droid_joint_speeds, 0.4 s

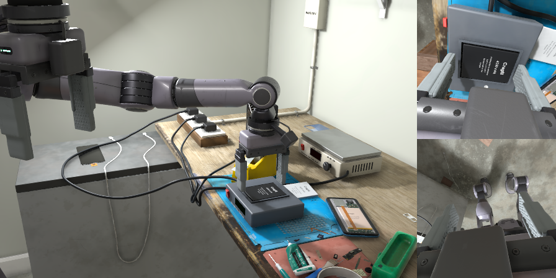R joints 120 -5 -91 67 -61 97 -105, 399 67 325, 0 0 -100, 0 -100 0, 94. L joints 65 51 -50 48 65 -93 126, 524 532 72, 2 0 -100, 71 70 1, 90. Torso joints 320. Camera 769 -274 497, -40 84 -36, 90 43 0

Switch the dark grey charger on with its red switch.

[0.00, 0.00, 0.00, -0.01, 0.00, 0.00, 0.00, 0.00, -0.54, 0.63, 0.13, 0.99, 0.21, 0.23, 0.37, 0.04, 0.000]
